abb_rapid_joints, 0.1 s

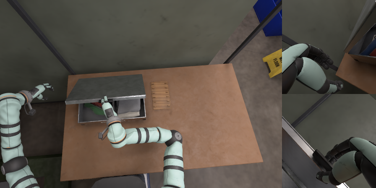R joints 70 30 -46 118 34 -100 92, 552 15 1112, 65 17 -74, 71 19 68, 23, tips 13 21 105, 18 56 105, 4 58 105. L joints 62 54 -11 75 99 -95 15, 639 327 1075, 12 -7 -99, -86 50 -14, 38, tips 13 -14 104, 18 -65 105, 3 -64 105. Torso joints 236. Base. Camera 296 -136 1891, 34 -3 -94, -9 -100 0
T_ROB_R: MoveAbsJ [70.0,30.1,-46.1,117.7,33.9,-99.7,91.8], vmax, fine, tool0;
T_ROB_R: g_MoveTo 23.4;
T_ROB_R: Set_thumb [12.7,20.9,104.6];
T_ROB_R: Set_index [17.5,56.0,105.1];
T_ROB_R: Set_middle [3.6,57.8,105.2];
T_ROB_L: MoveAbsJ [61.9,53.9,-11.3,75.0,98.8,-95.3,14.8], vmax, fine, tool0;
T_ROB_L: g_MoveTo 38.2;
T_ROB_L: Set_thumb [12.5,-14.0,104.4];
T_ROB_L: Set_index [18.0,-65.0,105.2];
T_ROB_L: Set_middle [3.4,-64.5,105.4];
Set_torso [236.1];
Set_base [0.0,0.0,0.0];

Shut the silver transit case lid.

T_ROB_R: MoveAbsJ [67.0,30.6,-48.7,120.5,29.1,-99.0,93.5], vmax, fine, tool0;
T_ROB_R: g_MoveTo 22.6;
T_ROB_R: Set_thumb [12.8,20.9,104.5];
T_ROB_R: Set_index [18.2,55.2,104.8];
T_ROB_R: Set_middle [3.6,57.0,105.4];
T_ROB_L: MoveAbsJ [61.8,53.9,-11.3,74.9,98.8,-95.3,14.7], vmax, fine, tool0;
T_ROB_L: g_MoveTo 37.9;
T_ROB_L: Set_thumb [12.5,-14.2,104.4];
T_ROB_L: Set_index [18.0,-65.6,105.4];
T_ROB_L: Set_middle [3.5,-64.5,106.0];
